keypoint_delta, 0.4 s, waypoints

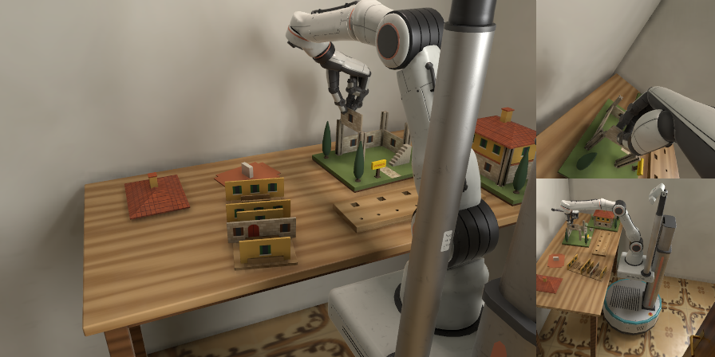R 229 431 1293, 10 99 5, 91 -11 41, 0, tips 21 56 176, 34 77 178, 9 77 177, -15 61 80, -31 59 73. Base. Camera 621, -1 46 89, 100 3 0

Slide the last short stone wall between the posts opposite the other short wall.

R502549497498500505498499505t501514495i498494497m500494497r500500499l501500501 B500500500
